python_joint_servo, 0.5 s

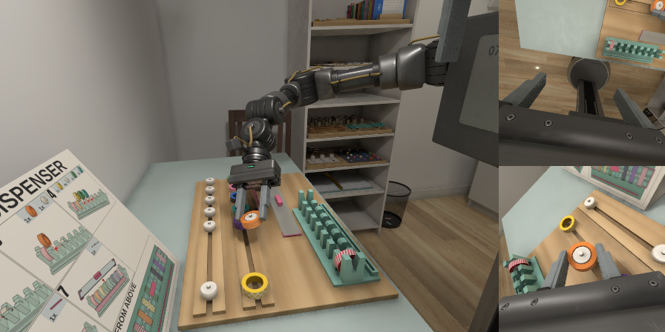R joints 77 36 -91 95 -33 9 -93, 586 -59 86, 17 78 -60, 89 -38 -25, 43. L joints 157 25 -117 123 -60 53 -173, 365 174 391, 0 0 -100, 0 -100 0, 110. Torso joints 704. Camera 607 422 389, -4 -93 -37, -100 6 -4
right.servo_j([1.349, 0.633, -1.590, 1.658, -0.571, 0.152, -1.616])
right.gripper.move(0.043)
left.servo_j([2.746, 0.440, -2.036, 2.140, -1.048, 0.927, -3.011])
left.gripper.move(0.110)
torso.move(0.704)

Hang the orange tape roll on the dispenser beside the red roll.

right.servo_j([1.379, 0.601, -1.427, 1.868, -0.847, 0.002, -0.454])
right.gripper.move(0.030)
left.servo_j([2.746, 0.439, -2.035, 2.140, -1.048, 0.926, -3.010])
